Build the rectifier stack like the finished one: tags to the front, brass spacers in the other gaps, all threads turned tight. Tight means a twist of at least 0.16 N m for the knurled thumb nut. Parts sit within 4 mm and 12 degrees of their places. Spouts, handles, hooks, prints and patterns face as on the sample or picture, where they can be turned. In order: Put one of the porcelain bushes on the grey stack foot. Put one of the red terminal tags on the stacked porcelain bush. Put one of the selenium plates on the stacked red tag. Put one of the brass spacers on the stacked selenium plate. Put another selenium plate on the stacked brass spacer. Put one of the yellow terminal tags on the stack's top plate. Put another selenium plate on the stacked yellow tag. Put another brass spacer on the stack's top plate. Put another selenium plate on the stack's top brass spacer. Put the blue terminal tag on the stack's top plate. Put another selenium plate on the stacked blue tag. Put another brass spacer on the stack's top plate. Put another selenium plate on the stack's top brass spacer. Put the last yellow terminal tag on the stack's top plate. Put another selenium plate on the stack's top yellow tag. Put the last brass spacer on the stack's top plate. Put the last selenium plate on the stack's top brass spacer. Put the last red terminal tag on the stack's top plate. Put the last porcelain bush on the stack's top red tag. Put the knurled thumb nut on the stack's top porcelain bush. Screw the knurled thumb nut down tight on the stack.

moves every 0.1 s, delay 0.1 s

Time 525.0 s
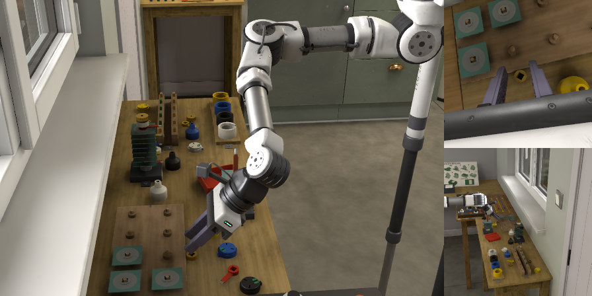C529 R482679467433574497496500600034e522603554

R500516499
R500514499
R500508500
R501505500
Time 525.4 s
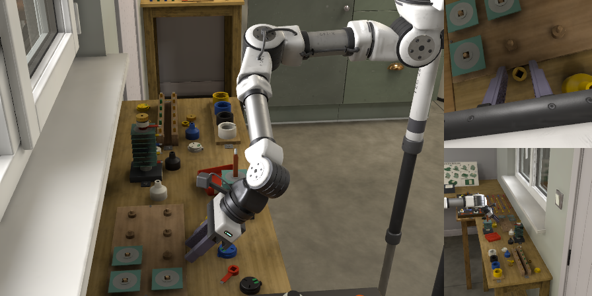C529 R482684467433574497496500600034e522605552

hold
hold
R499500500500500500479
hold
hold
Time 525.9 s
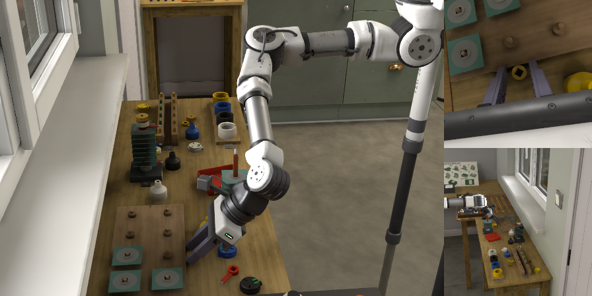C529 R482685467433574497496500600034e522606552

hold
hold
hold
hold
